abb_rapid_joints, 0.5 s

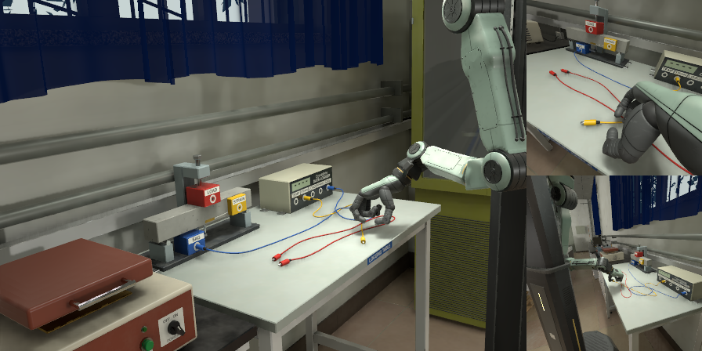R joints 81 -26 119 42 -79 -35, 282 -188 887, 29 33 -90, 76 -65 0, 13, tips 22 33 129, 23 80 130, 8 52 89, -13 48 79. Torso joints 772. Base. Camera 822 1206 1387, -15 -96 -22, -98 17 -6
MoveAbsJ [81.1,-25.7,118.9,42.2,-78.9,-34.7], vmax, fine, tool0;
g_MoveTo 13.5;
Set_thumb [22.3,33.4,128.9];
Set_index [23.1,79.5,130.4];
Set_middle [8.1,52.4,89.3];
Set_ring [-13.3,48.3,79.4];
Set_torso [772.0];
Set_base [0.0,0.0,0.0];

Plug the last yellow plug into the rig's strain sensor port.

MoveAbsJ [77.7,-26.8,119.3,41.4,-76.3,-32.5], vmax, fine, tool0;
g_MoveTo 13.4;
Set_thumb [22.2,33.2,128.8];
Set_index [22.5,79.9,130.2];
Set_middle [8.1,52.0,88.8];
Set_ring [-13.3,48.5,78.7];
